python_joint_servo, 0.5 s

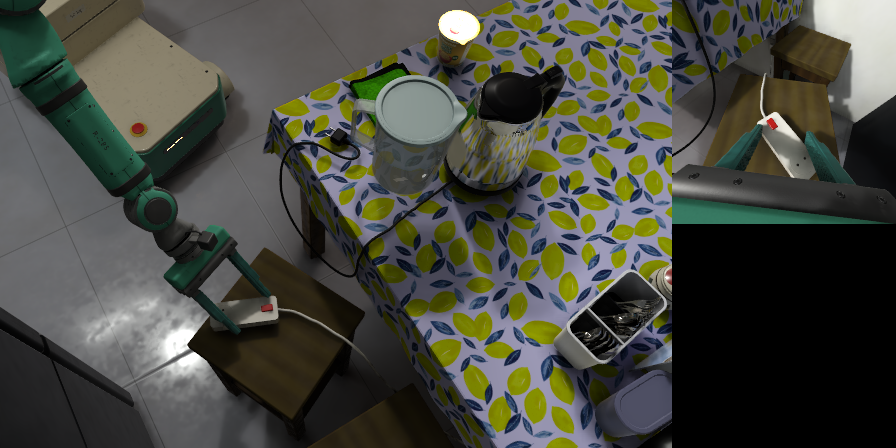R joints 57 59 -128 42 1 5 86, 720 -339 507, 67 3 -74, 5 -100 0, 78. Camera 1053 -529 1622, -26 35 -90, 78 63 2
arm.servo_j([1.001, 1.021, -2.233, 0.741, 0.023, 0.090, 1.495])
arm.gripper.move(0.078)

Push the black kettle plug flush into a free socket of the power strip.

arm.servo_j([0.962, 1.002, -2.185, 0.847, 0.119, -0.271, 1.624])
arm.gripper.move(0.077)
